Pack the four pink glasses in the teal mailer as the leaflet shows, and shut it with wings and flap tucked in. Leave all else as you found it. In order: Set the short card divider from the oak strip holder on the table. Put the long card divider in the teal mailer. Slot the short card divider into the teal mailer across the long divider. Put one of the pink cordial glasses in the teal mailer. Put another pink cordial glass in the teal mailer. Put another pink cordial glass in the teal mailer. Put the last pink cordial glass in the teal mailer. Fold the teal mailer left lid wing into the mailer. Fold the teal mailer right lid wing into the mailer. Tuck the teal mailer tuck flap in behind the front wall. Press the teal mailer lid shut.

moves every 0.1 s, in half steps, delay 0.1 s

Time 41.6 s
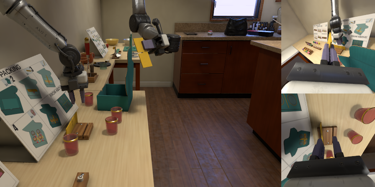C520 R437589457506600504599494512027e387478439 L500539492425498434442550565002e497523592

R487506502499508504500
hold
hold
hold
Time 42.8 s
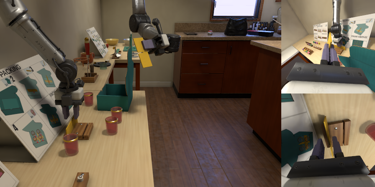C520 R433603449500600500600500501027e390487444 L500539492425498434442550565002e497523592

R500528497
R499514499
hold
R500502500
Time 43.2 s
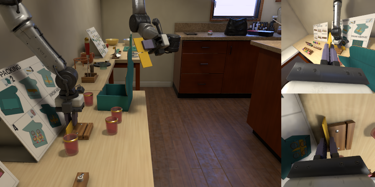C520 R433608448500600500600500501008e393491447 L500539492425498434442550565002e497523592

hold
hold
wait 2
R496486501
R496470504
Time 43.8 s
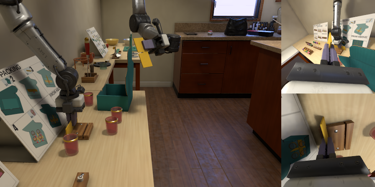C520 R434608448501600500600499502003e393491447 L501539492425498434442550565002e497523592

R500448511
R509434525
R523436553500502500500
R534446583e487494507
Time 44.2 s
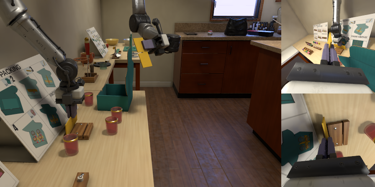C520 R434599451500600500600500501005e389485444 L500539492425498434442550565002e497523592

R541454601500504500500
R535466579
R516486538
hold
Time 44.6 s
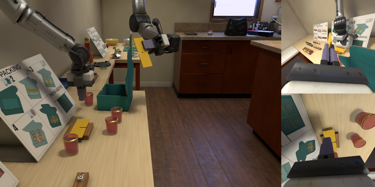C520 R441589468500600499600500499000e386486447 L500539492425498434442550565002e497523592

hold
R500512497500500500540 L497496517497500489500
R500526492500498500540 L493492535491502475500
R498542490501498499540 L482488561482504452500
